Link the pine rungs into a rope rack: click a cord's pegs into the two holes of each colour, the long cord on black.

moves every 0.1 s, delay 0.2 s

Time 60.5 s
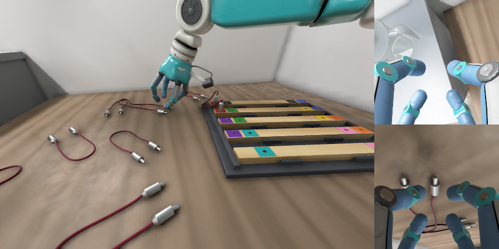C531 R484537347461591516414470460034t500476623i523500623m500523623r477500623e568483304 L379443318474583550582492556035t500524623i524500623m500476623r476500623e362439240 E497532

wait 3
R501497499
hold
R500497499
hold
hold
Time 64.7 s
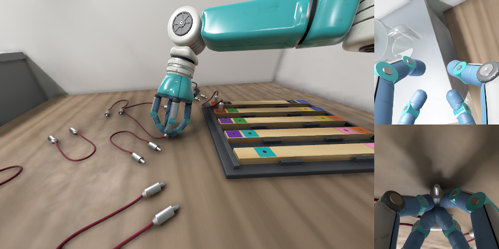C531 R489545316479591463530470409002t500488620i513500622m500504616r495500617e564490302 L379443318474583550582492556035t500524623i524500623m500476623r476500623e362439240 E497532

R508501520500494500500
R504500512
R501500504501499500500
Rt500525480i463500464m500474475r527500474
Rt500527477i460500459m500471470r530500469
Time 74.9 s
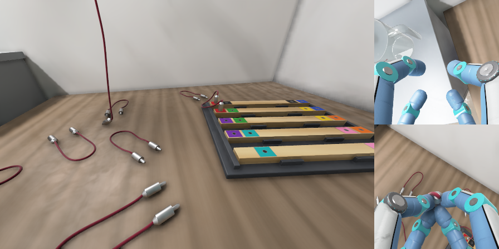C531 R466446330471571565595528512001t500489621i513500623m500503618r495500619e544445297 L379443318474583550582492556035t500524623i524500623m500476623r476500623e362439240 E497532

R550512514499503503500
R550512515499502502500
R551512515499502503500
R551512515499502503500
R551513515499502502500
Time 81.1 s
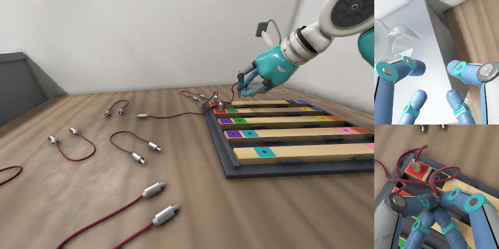C531 R539528344465573559587548492000t500489622i514500623m500503618r494500619e603527271 L379443318474583550582492556035t500524623i524500623m500476623r476500623e362439240 E497532

R491512515506501504500
R495511508504501502500
R498508502502500501500
R500507500
R500507499
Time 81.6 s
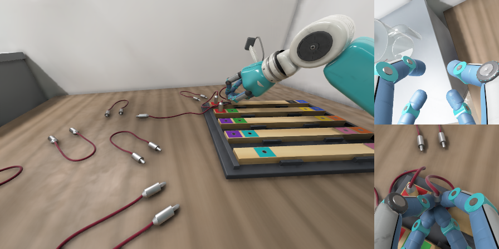C531 R534535352460564566583555497000t500489622i513500623m500503618r494500619e598532268 L379443318474583550582492556035t500524623i524500623m500476623r476500623e362439240 E497532

R500506499
R500504499e503500498
R500504499t500529476i459500459m500470468r531500468
Rt500531472i457500453m500467462r534500462
Rt500534468i455500446m500465456r536500456
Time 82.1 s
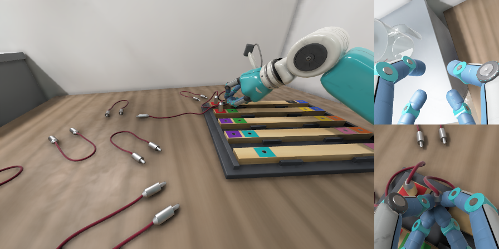C531 R534538352460563567583555498000t500489622i514500623m500503618r494500619e599533267 L379443318474583550582492556035t500524623i524500623m500476623r476500623e362439240 E497532

hold
Ri455500447r536500457
R500506499
R500509499
R501510499
R501512500
R500513500
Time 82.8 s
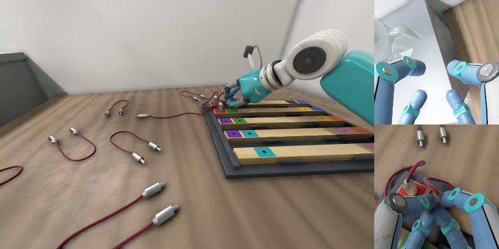C531 R534539352460563567583556498000t500489622i513500623m500503618r495500619e598533266 L379443318474583550582492556035t500524623i524500623m500476623r476500623e362439240 E497532

R500513499
hold
R501508499
R501504499
R501499499
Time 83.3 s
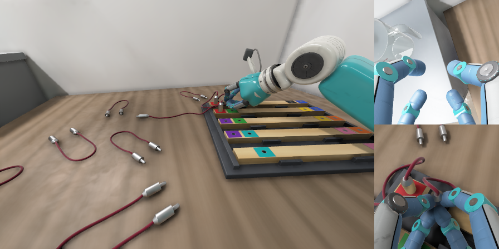C531 R534540353460562567583556498000t500489622i514500623m500503618r495500619e598534265 L379443318474583550582492556035t500524623i524500623m500476623r476500623e362439240 E497532

hold
hold
R500499499
hold
Rt500533469i455500448m500466458r535500458
R500498500t500525479i462500464m500474473r528500473
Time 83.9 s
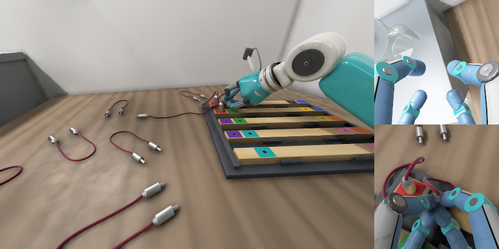C531 R534540352460564566583555497000t500489622i514500623m500503618r495500619e598534266 L379443318474583550582492556035t500524623i524500623m500476623r476500623e362439240 E497532

Rt500505495i485500490m500497496r505500495
R501497500t500489501i507500499m500518504r484500504
R500496500t500486502i511500500m500521505r483500504
R500495499t500486503i513500501
R500497498t500492501i508500501r489500502
R502497496t500499500i502500501m500509502r492500502
R504494493m500508502r492500501
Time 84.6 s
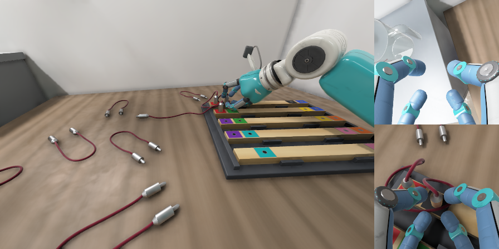C531 R534539352460564566583555497030t500475623i524500623m500518621r480500622e598533266 L379443318474583550582492556035t500524623i524500623m500476623r476500623e362439240 E497532

R507489488t500502500i499500500m500508502r494500501
R509482484m500502501r499500500
R508473484501498499500t500501500m500499500r502500500e514492502
R505466486502495496500m500497500r503500500e514485510
R498469490503489491500
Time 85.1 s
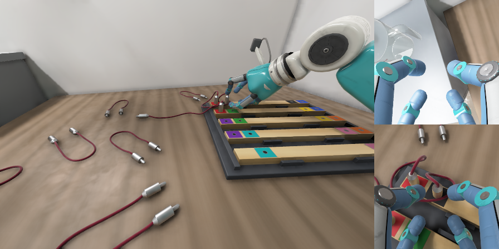C531 R536534348460564566583555497038t500475623i524500623m500527624r473500623e601533265 L379443318474583550582492556035t500524623i524500623m500476623r476500623e362439240 E497532

R490476493505482486500
R483486496508475481500
R478493499511469478500
R475497500513466477500
R475497500513465478500
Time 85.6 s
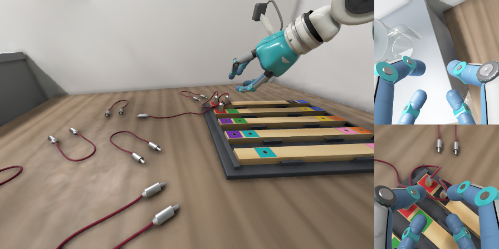C531 R532521343456568559590531531035t500476623i524500623m500524624r476500623e607519276 L379443318474583550582492556035t500524623i524500623m500476623r476500623e362439240 E497532

R475497500514463479500
R475497500515463480500
R475496500515463482500
R475496500516462483500
R476497500517462485500
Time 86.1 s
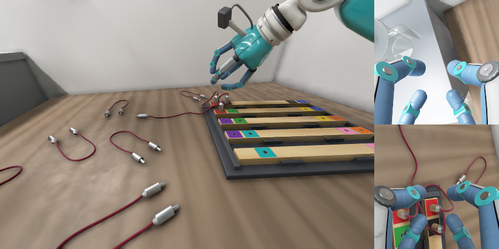C531 R520520343450573547559489580035t500476623i524500623m500524624r476500623e605509285 L379443318474583550582492556035t500524623i524500623m500476623r476500623e362439240 E497532

R475497499517462486500
R475496499518462487500
R475496500519461489500
R475496500520461491500
R475497500520461492500
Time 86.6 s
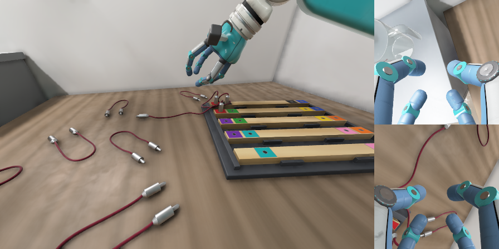C531 R506519343443576531486454588035t500476623i524500623m500524624r476500623e597499294 L379443318474583550582492556035t500524623i524500623m500476623r476500623e362439240 E497532

R475497500521461493500
R475496500522461495500
R475496499522461496500
R475497500523461498500
R476498500523463499500
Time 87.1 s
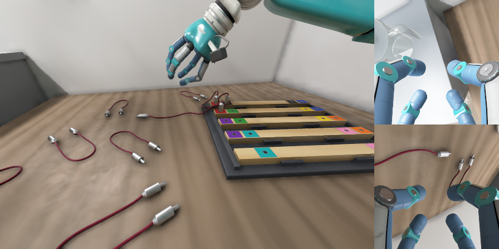C531 R490517343436576514428435525035t500476623i524500623m500524624r476500623e584493300 L379443318474583550582492556035t500524623i524500623m500476623r476500623e362439240 E497532

R477501500522464500500
R480510499521467502500
R484521499520470503500
R489529499517475503500
R492532499514480503500
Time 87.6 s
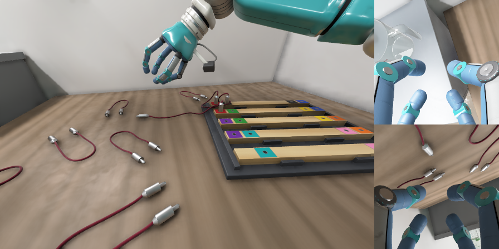C531 R479519342432573500434439457035t500476623i524500623m500524624r476500623e573493301 L379443318474583550582492556035t500524623i524500623m500476623r476500623e362439240 E497532

R495526499509487502500
R498516500506492501500
R500507499
hold
hold
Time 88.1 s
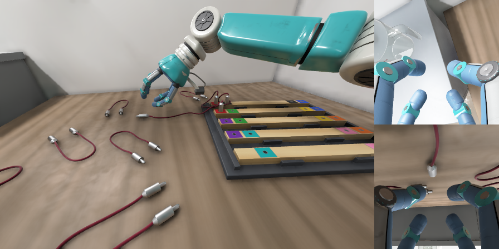C531 R475534342430571493457450425035t500476623i524500623m500524624r476500623e567501298 L379443318474583550582492556035t500524623i524500623m500476623r476500623e362439240 E497532

R500498500
hold
R499499499
R497503500
R493508500
R488513500501499501500
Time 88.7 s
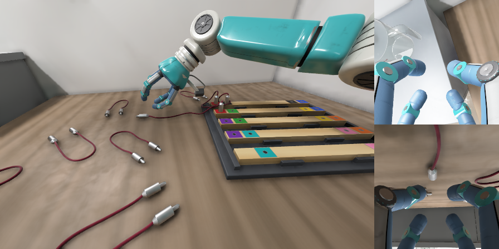C531 R474535342430571493456450425035t500476623i524500623m500524624r476500623e566501298 L379443318474583550582492556035t500524623i524500623m500476623r476500623e362439240 E497532

R486517501
R486516500
R489511500
R493507499
R496504499
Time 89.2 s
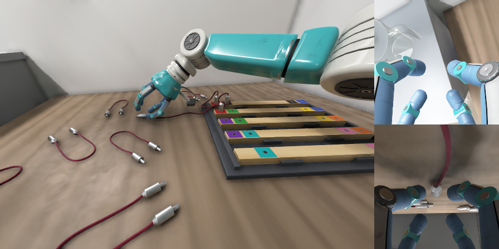C531 R468543343429570493458450425035t500476623i524500623m500524624r476500623e559503297 L379443318474583550582492556035t500524623i524500623m500476623r476500623e362439240 E497532

hold
hold
hold
R499500499t500507501i492500501m500490500r509500500
R499501499t500511501i489500501m500487500r512500500
R499502499t500512500i488500500m500487499r513500500
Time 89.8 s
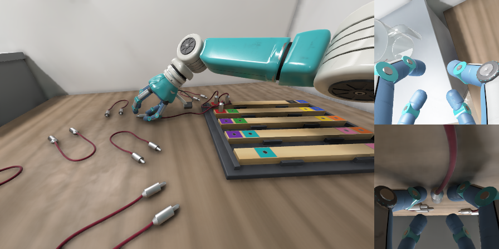C531 R466545343429571493457450425030t500479623i522500623m500522624r477500624e556504296 L379443318474583550582492556035t500524623i524500623m500476623r476500623e362439240 E497532

R500502499t500509496i487500494m500486493r513500494
R501502499t500522484i468500476m500470476r530500477
R500503499t500532471i458500454m500463458r537500458
Rt500533469i457500450m500467459r534500459
R501502500m500467461r533500461
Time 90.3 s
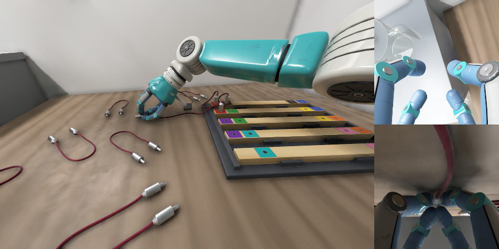C531 R466546343429570493458450424003t500488622i514500622m500504617r494500618e556504296 L379443318474583550582492556035t500524623i524500623m500476623r476500623e362439240 E497532

Rt500530472m500468463r533500463
hold
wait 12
R501497499501499499500
R501490499502499499500e505493504
R503477500505498498500
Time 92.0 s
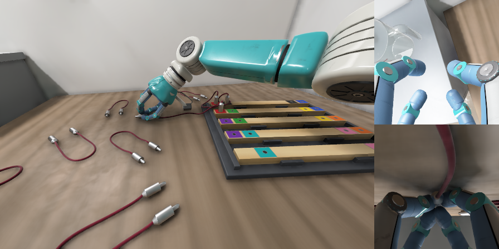C531 R466546343429570493458450424000t500490621i514500622m500503617r495500617e555504296 L379443318474583550582492556035t500524623i524500623m500476623r476500623e362439240 E497532

R508467499509496497500t500526477i460500459m500471470r530500470
R520465499514494495500t500522483i465500469m500476479r525500479
R533468499517492493500
R546472499521489491500
R555475499523487489500
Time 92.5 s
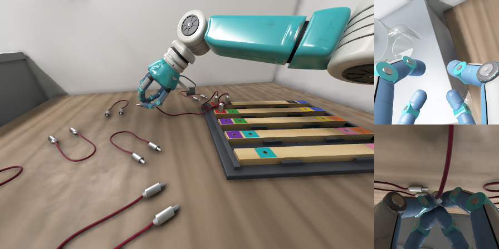C531 R473533343435576501461467414000t500489621i514500622m500503617r494500617e568496300 L379444318474583550582492556035t500524623i524500623m500476623r476500623e362439240 E497532

R561477499524486488500
R562478498524486487500t500525480i461500463m500473473r528500473e555477493
R563481498522486486500t500527476i459500456m500470467r531500467
R563484499521486485500i459500457m500471468r531500468
R564489499520487485500t500524480i462500463m500473474r528500474
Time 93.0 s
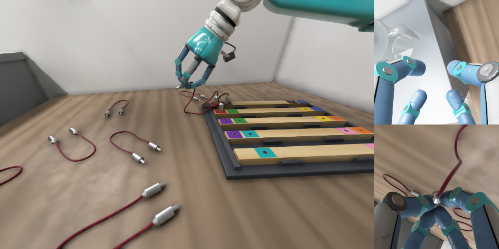C531 R504520343450584522482515403000t500489621i514500622m500503617r494500617e597485298 L379443318474583550582492556035t500524623i524500623m500476623r476500623e362439240 E497532

R565494499518487485500t500522484i465500469m500476479r525500479
R565497499517488484500r525500478
R565498499516488484500
R565499499516488484500
R566499499515488483500
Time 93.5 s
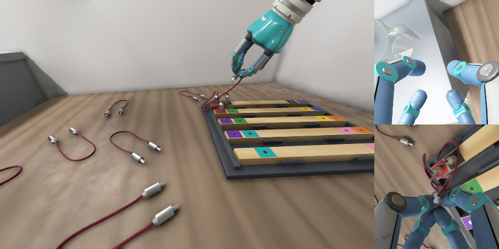C531 R540516344467584542514549414000t500489621i514500622m500503617r494500618e623476283 L379443318474583550582492556035t500524623i524500623m500476623r476500623e362439240 E497532

R565499499514489482500
R563500500514489482500
R557506500513489482500
R545512499511491483500
R531519499510492485500
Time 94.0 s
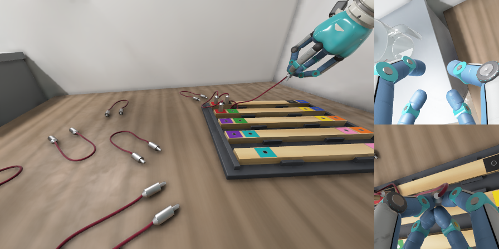C531 R573516344482579558546559434000t500489621i514500622m500503617r494500618e637469265 L379443318474583550582492556035t500524623i524500623m500476623r476500623e362439240 E497532

R517524499508493487500
R507520499506496491500
R501514499504498495500
R500506499
R500501499500500499500
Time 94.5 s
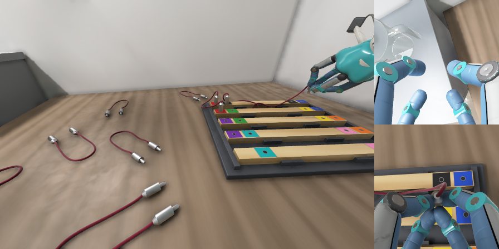C531 R588526344493572569569554452000t500489621i514500622m500503617r494500618e641470257 L379443318474583550582492556035t500524623i524500623m500476623r476500623e362439240 E497532

R500499500
hold
hold
hold
R500502512501500500500
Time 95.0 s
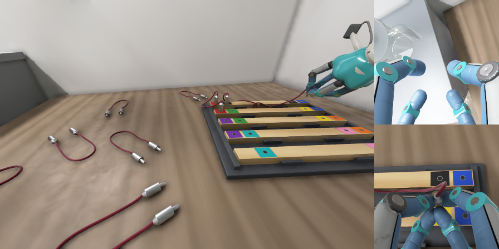C531 R588528344494571570571552453000t500489621i514500622m500503617r494500618e641471258 L379443318474583550582492556035t500524623i524500623m500476623r476500623e362439240 E497532

R500507524
R500510526501500501500
R500511520502500501500
R500510511
R500508503
